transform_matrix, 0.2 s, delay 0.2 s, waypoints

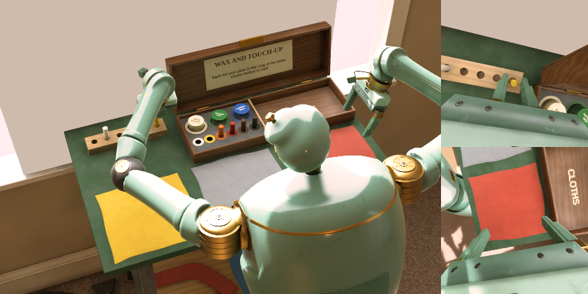R 443 -283 936, 0 34 -94, 100 1 1, 110. L 734 250 874, 42 1 -91, 1 -100 -1, 27. Base. Camera -763 533 2272, 66 -22 -72, -33 -94 -2
right matrix: -0.014 1.000 0.004 0.443 0.939 0.011 0.343 -0.283 0.342 0.009 -0.939 0.936; gripper: 0.110
left matrix: 0.907 0.010 0.420 0.734 0.006 -1.000 0.010 0.250 0.420 -0.007 -0.907 0.874; gripper: 0.027
base: 0.000 0.000 0.000

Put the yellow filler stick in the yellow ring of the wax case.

right matrix: -0.013 1.000 0.006 0.442 0.939 0.010 0.345 -0.283 0.345 0.010 -0.939 0.935
left matrix: 0.907 0.008 0.421 0.734 0.002 -1.000 0.014 0.250 0.421 -0.011 -0.907 0.862; gripper: 0.026
